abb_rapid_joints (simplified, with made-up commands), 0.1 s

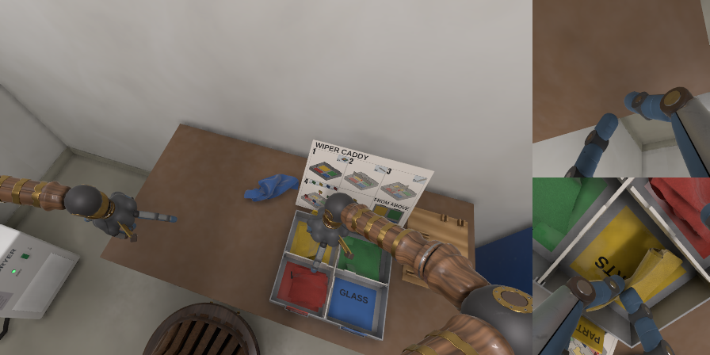R joints 55 84 -130 98 75 -52 -39, 600 -360 94, 0 0 -100, 0 100 0, 0, tips 0 -8 180, 116 0 177, 0 11 179, -115 0 177. L joints 70 76 -131 134 39 -74 96, 436 283 158, 17 6 -98, -94 -30 -18, 18, tips 0 19 179, 146 0 157, 0 -19 179, -146 0 157. Torso joints 590. Base. Camera 257 -259 1090, 45 15 -88, 31 -95 0
T_ROB_R: MoveAbsJ [54.5,83.5,-129.7,98.0,75.0,-52.0,-38.8], v10, fine, tool0;
T_ROB_R: g_MoveTo 0.0;
T_ROB_R: Set_thumb [0.0,-7.9,179.5];
T_ROB_R: Set_index [115.8,-0.4,176.7];
T_ROB_R: Set_middle [-0.1,10.9,179.2];
T_ROB_R: Set_ring [-115.2,0.0,177.0];
T_ROB_L: MoveAbsJ [70.3,75.8,-130.9,133.9,39.1,-74.4,95.8], v10, fine, tool0;
T_ROB_L: g_MoveTo 18.1;
T_ROB_L: Set_thumb [0.0,18.6,179.3];
T_ROB_L: Set_index [145.6,0.0,157.3];
T_ROB_L: Set_middle [-0.1,-19.1,179.2];
T_ROB_L: Set_ring [-146.2,0.0,157.2];
Set_torso [589.7];
Set_base [0.0,0.0,0.0];

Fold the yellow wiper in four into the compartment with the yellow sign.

T_ROB_R: MoveAbsJ [57.2,81.8,-127.9,97.3,73.9,-54.0,-41.5], v150, fine, tool0;
T_ROB_R: Set_thumb [0.0,22.7,156.6];
T_ROB_R: Set_index [116.6,-0.4,176.3];
T_ROB_R: Set_middle [-0.2,-31.8,144.5];
T_ROB_R: Set_ring [-116.0,0.0,176.8];
T_ROB_L: MoveAbsJ [70.3,75.8,-130.9,133.9,39.1,-74.5,95.8], v10, fine, tool0;
T_ROB_L: g_MoveTo 18.4;
T_ROB_L: Set_index [145.3,0.0,157.5];
T_ROB_L: Set_middle [0.0,-19.3,179.1];
T_ROB_L: Set_ring [-145.5,0.0,157.7];
Set_base [0.0,-0.1,0.0];
